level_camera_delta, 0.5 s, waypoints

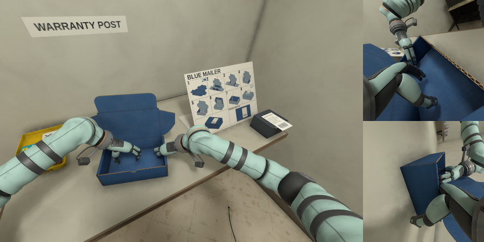R -44 490 390, -10 82 56, -98 0 -18, 47, tips 12 10 105, 18 69 105, 3 69 105. L -191 487 345, -1 100 6, -96 0 -27, 54, tips 12 -6 104, 18 -73 105, 4 -73 105. Base. Head -10 30. Camera 518, 2 64 77, 100 -3 0

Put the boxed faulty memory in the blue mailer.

R500434499501500500501t500499500i500501500m500501500 L501431500520499503508t500504500i500496500m500496500 B500500500
